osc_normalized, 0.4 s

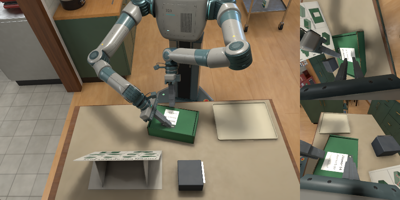R 665 54 103, 0 65 -76, 100 0 1, 0. L 558 50 136, 57 13 -81, -82 0 -58, 20. Base. Camera 1316 251 1138, -58 -25 -77, -28 96 -10

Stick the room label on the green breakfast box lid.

[0.001, 0.006, -0.001, 0.000, 0.000, 0.000, 0.98, 0.153, 0.015, -0.050, -0.086, 0.001, -0.061, 0.68, 0.000, 0.000, 0.000]
